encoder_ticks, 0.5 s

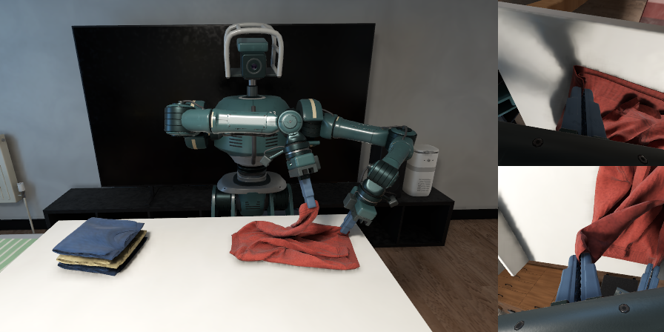R joints 104 0 -94 81 -96 73 -12, 501 126 1026, 38 22 -90, -92 -4 -40, 3. L joints 76 64 -83 102 -73 85 -61, 401 260 889, -23 -33 -92, 97 -15 -19, 2. Torso joints 363. Base. Camera 1196 -48 1373, -94 3 -33, 3 100 -1
3235,2052,984,2971,955,2877,1916,3,2914,2773,1104,3209,1213,3014,1358,2,363,0,0,2048

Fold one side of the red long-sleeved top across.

3191,2058,938,2961,869,2794,1893,1,2904,2756,1106,3167,1240,3023,1326,1,363,0,0,2048
